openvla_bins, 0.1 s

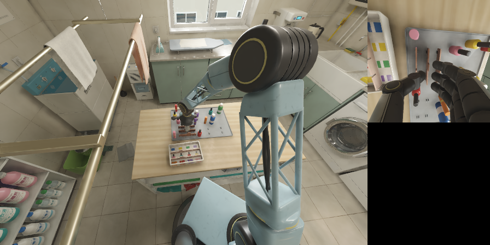R 19 24 936, -1 45 89, -9 -89 45, 12, tips 0 -19 176, 30 17 178, 0 17 178, -30 17 178. Base. Head 31 53. Camera 875, 0 -60 -80

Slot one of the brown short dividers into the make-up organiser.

128 130 132 128 128 128 20 128 128 128 128 128 128 128 128 128 128 128 128 128 128 128 128 128
